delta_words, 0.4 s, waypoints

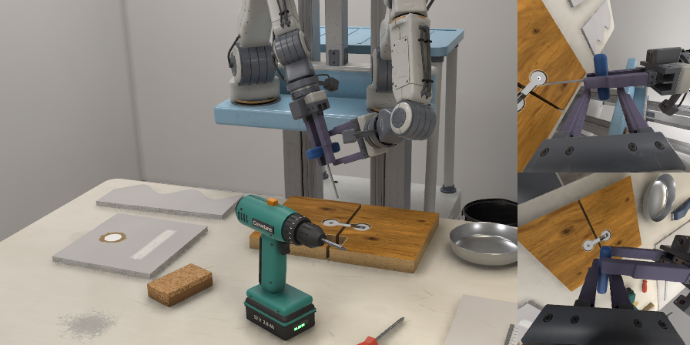R 117 509 1471, 25 90 -34, 53 -43 -73, 17. L 136 491 1487, -53 43 73, -25 -90 35, 50. Camera 679, -2 34 94, 100 5 0

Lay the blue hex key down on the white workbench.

R right 0 close 17 L right 0 close 42
